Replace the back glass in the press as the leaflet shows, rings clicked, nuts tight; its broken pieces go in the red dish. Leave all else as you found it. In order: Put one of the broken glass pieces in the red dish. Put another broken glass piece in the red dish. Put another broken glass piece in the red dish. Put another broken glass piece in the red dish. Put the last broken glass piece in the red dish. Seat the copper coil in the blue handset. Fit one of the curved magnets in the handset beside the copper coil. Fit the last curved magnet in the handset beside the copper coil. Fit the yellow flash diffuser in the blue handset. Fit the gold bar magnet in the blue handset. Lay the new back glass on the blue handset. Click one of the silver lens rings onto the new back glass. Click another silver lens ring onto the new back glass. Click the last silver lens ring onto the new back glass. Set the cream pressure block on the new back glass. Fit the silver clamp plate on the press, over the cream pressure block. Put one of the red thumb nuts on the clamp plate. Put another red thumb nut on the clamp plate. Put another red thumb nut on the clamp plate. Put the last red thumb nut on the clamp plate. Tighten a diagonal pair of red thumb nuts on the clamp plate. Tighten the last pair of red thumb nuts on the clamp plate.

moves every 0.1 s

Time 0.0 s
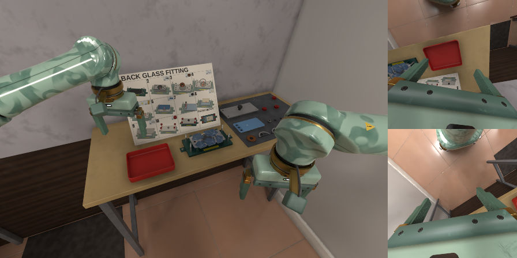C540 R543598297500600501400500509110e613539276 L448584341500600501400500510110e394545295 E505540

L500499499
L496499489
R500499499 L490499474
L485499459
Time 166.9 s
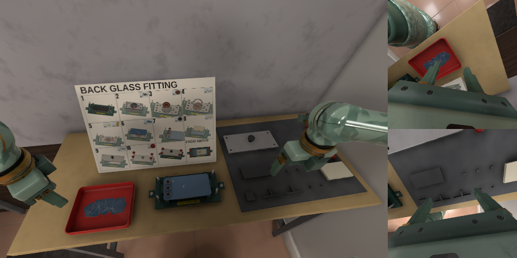C549 R576618308500600500599500514100e631546266 L413607287500600500422500562056e365557233 E493549

R560499510
R559499509501499500500
R559500509
R558501509
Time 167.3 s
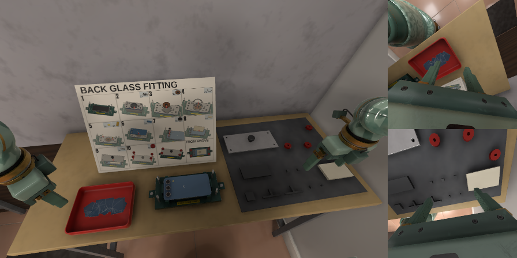C549 R602618313499600500599501515100e636541252 L413607287500600500422500562056e365557233 E493549

R554504509
R546511507
R534518505501500499500
R520521504
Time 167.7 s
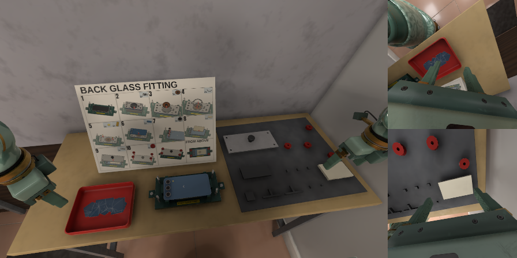C549 R621624315500600500599500515100e636541249 L413607287500600500422500562056e365557233 E493549

R508520502
R502512500
hold
hold
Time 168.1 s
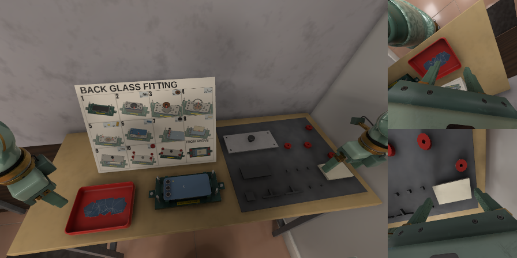C549 R622628316500600500599500515100e636542251 L413607287500600500422500562056e365557233 E493549

R499500500
hold
hold
hold
R500506501
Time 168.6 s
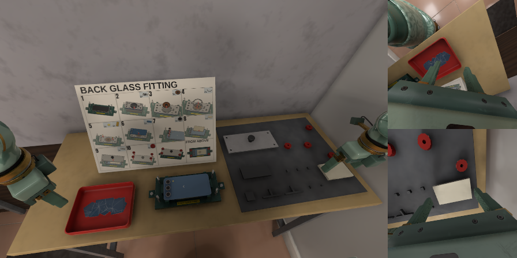C549 R622628316500600500599500515100e636542251 L413607287500600500422500562056e365557233 E493549

R501513502
R501513501
R500508500
R500503499
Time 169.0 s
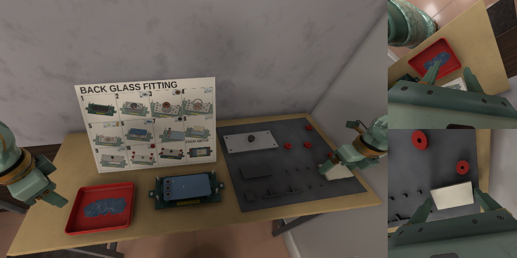C549 R622634316500600500599500515100e635544253 L413607287500600500422500562056e365557233 E493549

hold
hold
R500500500500499500493
hold
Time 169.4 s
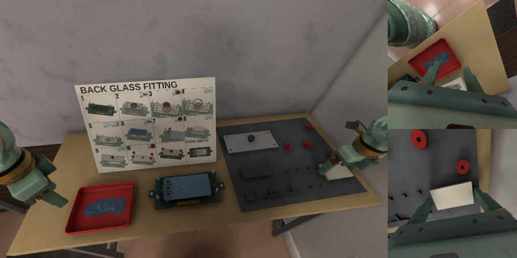C549 R622634316500600500599500515100e636544253 L413607287500600500422500562056e365557233 E493549

R500499500
hold
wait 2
R500500500500500500495
hold
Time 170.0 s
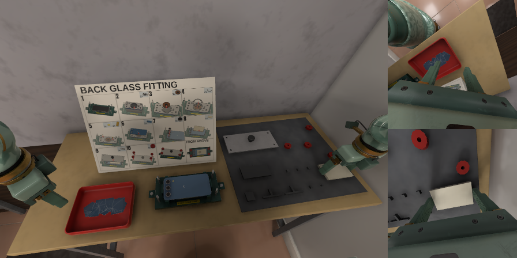C549 R622634316500600500599500516092e636544253 L413607287500600500422500562056e365557233 E493549

hold
hold
hold
R500500499500500500495
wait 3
R498484499500505500500
R493469499500510500500
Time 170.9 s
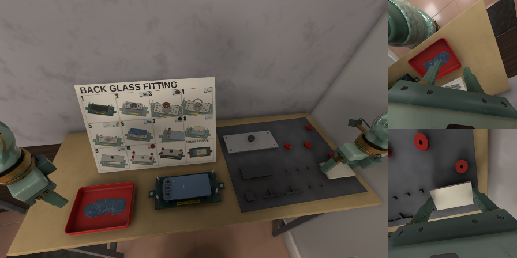C549 R621629316500600500599500510091e636543252 L413607287500600499422500562056e365557233 E493549

R477465497500519500500
R461468494499528500500
R448480493499534500500
R442492492499538501500
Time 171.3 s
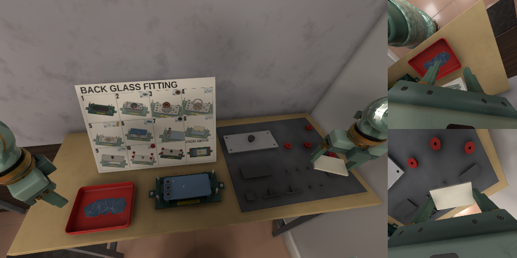C549 R603618314501600501594499466091e636541251 L413607287500600500422500562056e365557233 E493549

R440498492499542501500
R439500492499544501500e490508531
R439500492499546500500e487510535
R439499492499548500500e483511539
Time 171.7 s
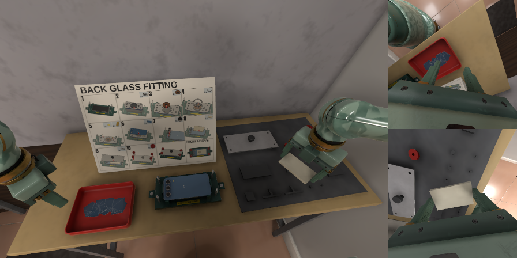C549 R580618311501600501558500419091e632545263 L413607287500600500422500562056e365557233 E493549

R440501491499549501500e478512541
R440500492499550500500e474509544
R439500492499550500500
R440500492500549500500
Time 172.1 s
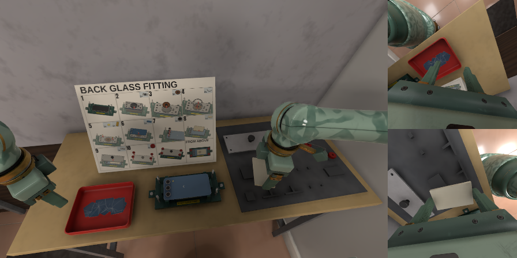C549 R552618307501600500486500401091e620549283 L413607287500600500422500562056e365557233 E493549

R441500492500547500500
R441499492500546500500
R440499493500544501500
R440500492501542501500
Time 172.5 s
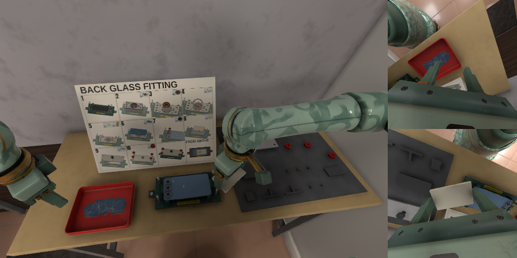C549 R522618303501600500420501440091e597550302 L413607287500600499422500562056e365557233 E493549

R442499492500538500500
R445500493500533501500
R455505495500526501500
R467511497501518501500
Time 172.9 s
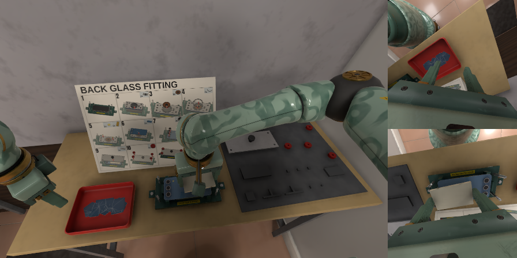C549 R502619300501600500402501478091e573549311 L413607287500600499422500562056e365557233 E493549

R482517498501510501500
R495519499
R501512500
Re503507498
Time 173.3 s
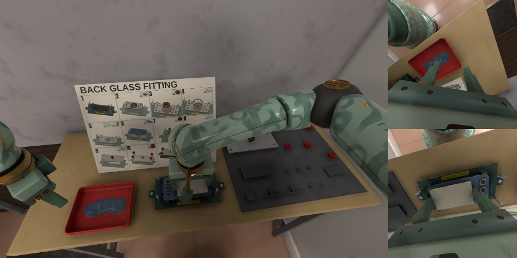C549 R497626300500600500401500487091e567553310 L413607287500600500422500562056e365557233 E493549

hold
hold
R500500500
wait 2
R501502501500500500492
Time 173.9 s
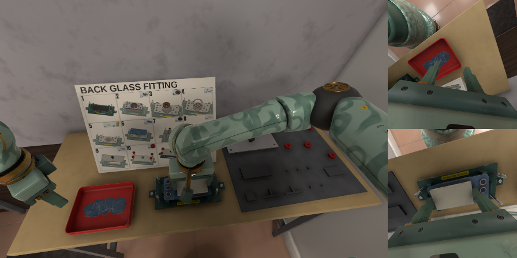C549 R497626300500600500401500487091e568555310 L413607287500600500422500562056e365557233 E493549

R501505502500501500500
R501505501
R500503500
R500501500
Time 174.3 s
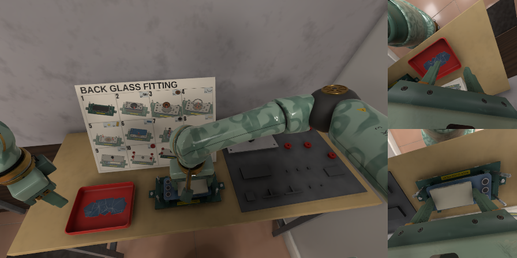C549 R498628300501600500401501488091e568556310 L413607287500600500422500562056e365557233 E493549

R500501500500500500510
R500501500500500501509
hold
hold
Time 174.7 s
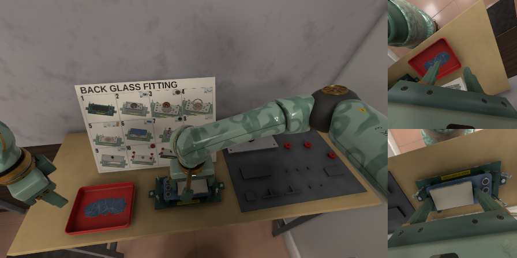C549 R498628300500600500401500488100e568556310 L413607287500600500422500562056e365557233 E493549

R500500500500500500500
hold
hold
R503486502500500501495
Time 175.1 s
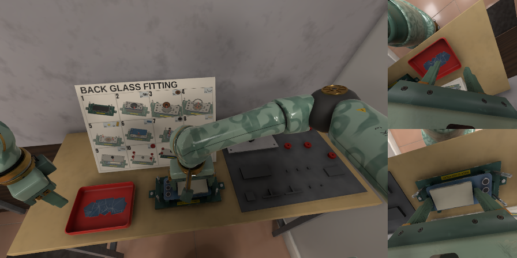C549 R498628300501600500401501488100e568556310 L413607287500600500422500562056e365557233 E493549

R508474506500500501477
R522475517
R535482528500499500477
R542490534
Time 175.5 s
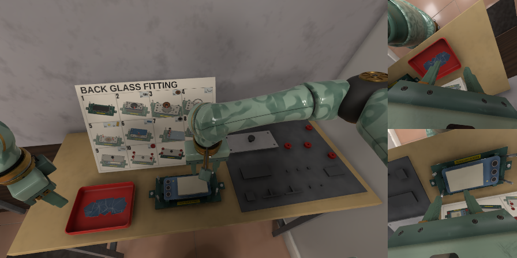C549 R507619308500600500401500487053e579549309 L413607287500600500422500562056e365557233 E493549

R545497536500500500481
R545499536
R545499536500499500500
R545500537
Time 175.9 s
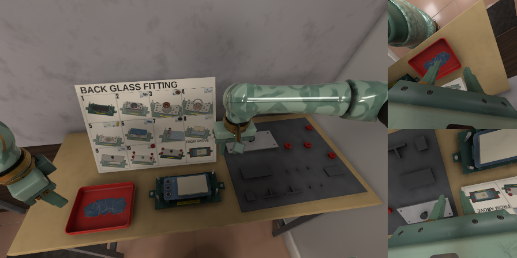C549 R530618327499600500401499486034e596548303 L413607287500600500422500562056e365557233 E493549

R545500537
R544500535
R541501533
R535505529
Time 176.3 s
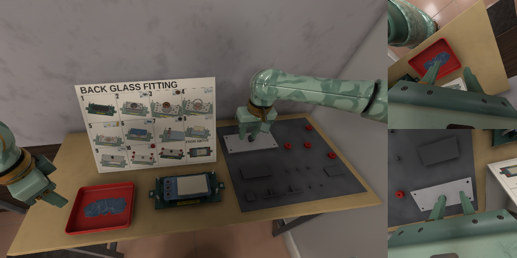C549 R549619342500600499401500486034e604548298 L413607287500600500422500562056e365557233 E493549

R528509523501499500500
R518515515
R508517507
R502511502
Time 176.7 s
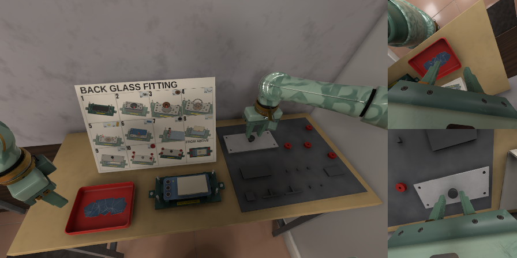C549 R556625348500600499401500485034e605552297 L413607287500600500422500562056e365557233 E493549

hold
hold
hold
hold
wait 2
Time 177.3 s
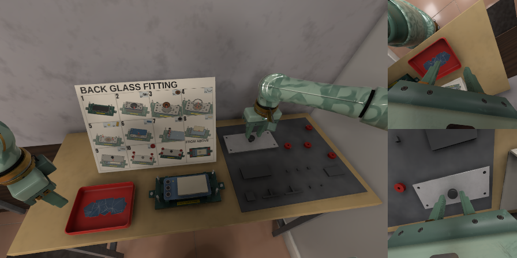C549 R555625348500600500401500485034e605552297 L413607287500600500422500562056e365557233 E493549

R500502499
R500505499
R500507500
R500509500
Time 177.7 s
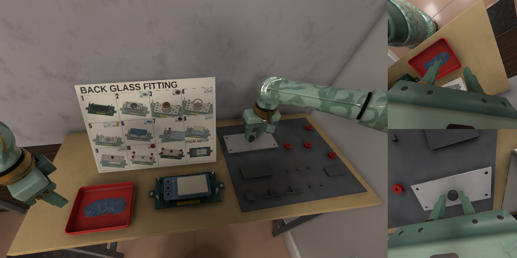C549 R555627348500600500401500485034e604553297 L413607287500600500422500562056e365557233 E493549

R500509500
R500508499
R501505499
hold
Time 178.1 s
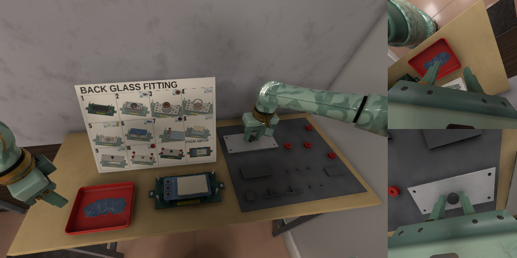C549 R555631348500600500401500485034e604555297 L413607287500600500422500562056e365557233 E493549

R500500500
R500500500500500500466
hold
hold
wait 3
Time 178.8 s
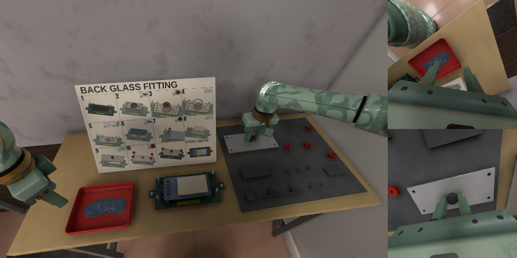C549 R555631348500600500401500485025e604555297 L413607287500600500422500562056e365557233 E493549

R500484498
R499469494
R498464479
R497467462
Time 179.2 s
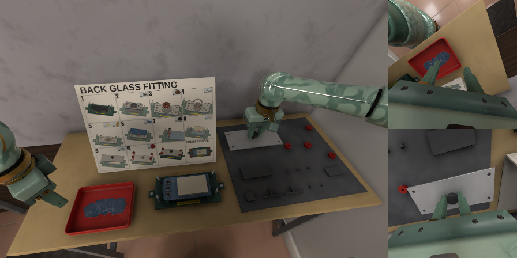C549 R555621344500600500401500485025e608550295 L413607287500600499422500562056e365557233 E493549

R494478449
R490491442499500499500
R478498445499501499500
R465499453
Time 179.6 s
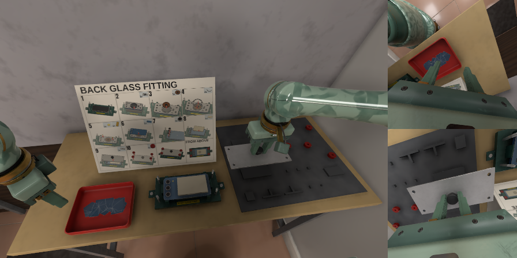C549 R551615324501600501401501486025e614546290 L413607287500600499422500562056e364557233 E493549

R454499465
R446499475499500500500
R442499481499501500500
R441499484
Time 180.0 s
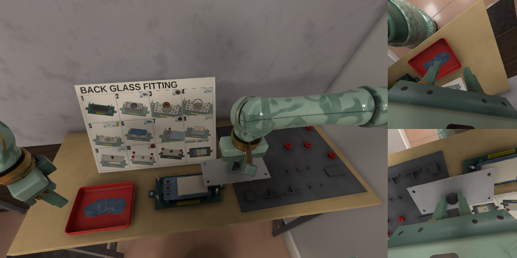C549 R527616309501600500401501487025e598547302 L413607287500600499422500562056e365557233 E493549

R443499485
R445498486
R451498488
R459499490500501501500
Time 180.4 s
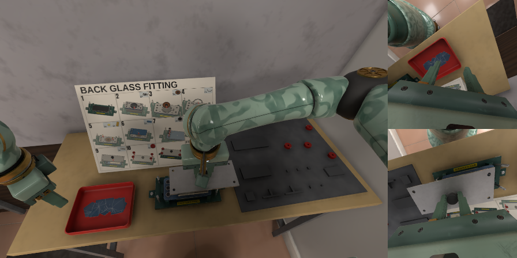C549 R503616303501600500401501487025e575547310 L413607287500600499422500562056e365557233 E493549

R469501492e469505504
R479503494e479507501
R490502497
hold
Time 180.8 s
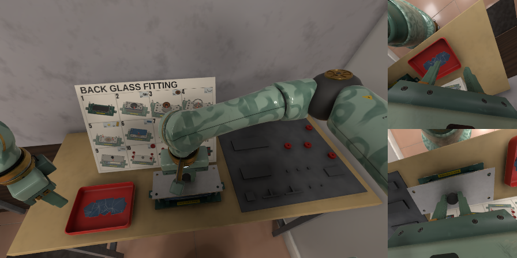C549 R493617300500600500401500488025e565549311 L413607287500600500422500562056e365557233 E493549

R500499500
hold
hold
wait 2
R500500500
